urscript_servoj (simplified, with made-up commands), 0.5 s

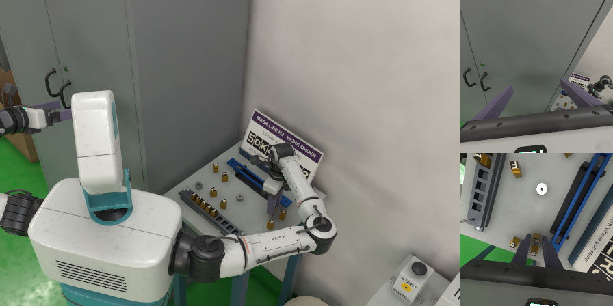R joints 76 59 -78 91 -97 91 -42, 490 -357 36, 0 -1 -100, 96 -28 0, 30. L joints 31 73 30 142 93 -82 -126, 392 257 404, 85 -38 -37, -26 -90 34, 128. Torso joints 359. Base. Camera -614 -406 1405, 68 13 -72, 24 -97 5
right: servoj([1.3320, 1.0217, -1.3620, 1.5850, -1.6973, 1.5819, -0.7359])
right: rq_move(195)
left: servoj([0.5438, 1.2660, 0.5171, 2.4793, 1.6159, -1.4270, -2.2064])
left: rq_move(0)
set_torso([0.359])
set_base([0.000, 0.000, 0.0000])

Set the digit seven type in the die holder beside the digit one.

right: servoj([1.3180, 1.0227, -1.3663, 1.5878, -1.7047, 1.5636, -0.7329])
right: rq_move(254)
set_base([0.000, 0.000, 0.0001])
